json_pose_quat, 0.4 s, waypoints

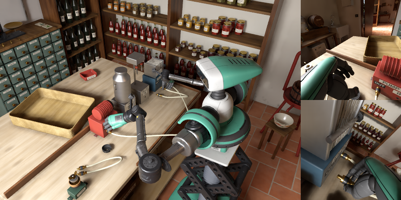R 578 -364 48, 21 3 -98, 5 -100 -2, 13, tips 16 31 125, 21 60 127, 3 57 126, -12 55 122, -28 52 109. L 508 302 219, 49 -23 -84, -60 -78 -14, 32, tips 15 -23 125, 21 -70 125, 4 -70 125, -12 -70 122, -27 -73 109. Base. Camera -259 1035 1192, 45 -65 -61, -82 -57 0
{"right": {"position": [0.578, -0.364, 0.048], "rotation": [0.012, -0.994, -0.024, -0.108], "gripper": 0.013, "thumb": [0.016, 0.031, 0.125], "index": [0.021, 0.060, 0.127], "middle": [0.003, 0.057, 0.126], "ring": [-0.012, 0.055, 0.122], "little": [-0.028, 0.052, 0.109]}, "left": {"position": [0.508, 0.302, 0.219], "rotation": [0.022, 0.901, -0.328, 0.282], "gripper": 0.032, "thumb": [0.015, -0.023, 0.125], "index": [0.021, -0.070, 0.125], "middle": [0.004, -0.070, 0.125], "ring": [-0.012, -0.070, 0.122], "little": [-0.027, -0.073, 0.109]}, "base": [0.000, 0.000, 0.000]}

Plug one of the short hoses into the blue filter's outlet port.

{"right": {"position": [0.596, -0.361, 0.048], "rotation": [0.014, -0.993, -0.029, -0.114], "gripper": 0.000, "thumb": [0.016, 0.053, 0.118], "index": [0.021, 0.044, 0.122], "middle": [0.004, 0.051, 0.124], "ring": [-0.012, 0.052, 0.121], "little": [-0.028, 0.051, 0.109]}, "left": {"middle": [0.004, -0.071, 0.125]}}
